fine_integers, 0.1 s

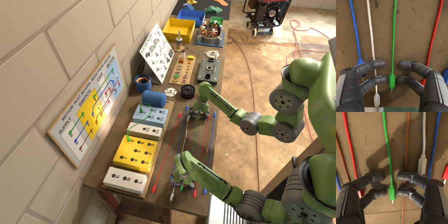R 426 -396 -2, 7 0 -100, 100 -1 7, 21, tips 19 -19 130, 18 19 130, -18 19 130, -18 -18 130. L 436 66 -3, 0 0 -100, -100 2 0, 21, tips 19 18 131, 18 -19 130, -18 -18 130, -18 18 130. Base. Camera 400 466 1042, 17 -63 -76, -97 -24 -1
42558,-39625,-213,21949,21801,741,2138,1869,-1886,12988,1842,1852,13044,-1842,1887,13026,-1842,-1833,12990,43626,6600,-272,21984,-22382,36,2114,1857,1830,13065,1842,-1884,13039,-1842,-1816,13031,-1842,1843,13033,0,0,0

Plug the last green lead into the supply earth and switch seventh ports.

42500,-39620,-554,21956,21812,749,2163,1868,-1895,13014,1842,1845,13052,-1842,1878,13030,-1842,-1845,13033,43620,6687,-505,21985,-22387,32,2101,1856,1871,13140,1842,-1853,13019,-1842,-1844,13006,-1842,1863,13014,-2,20,2
